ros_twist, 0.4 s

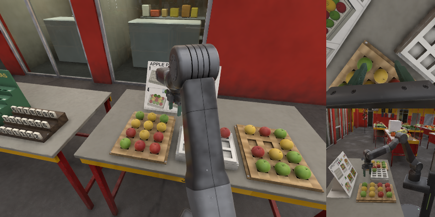R 518 387 104, 0 -1 -100, -38 -93 1, 67. Base. Camera -96 51 626, 67 45 -59, 56 -83 0

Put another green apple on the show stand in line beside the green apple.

twist: {linear: {x: -0.007, y: 0.154, z: -0.068}, angular: {x: 0.00, y: 0.00, z: 0.00}}
gripper: {position: 0.067}
cmd_vel: {linear: {x: 0.000, y: 0.000}, angular: {z: 0.000}}
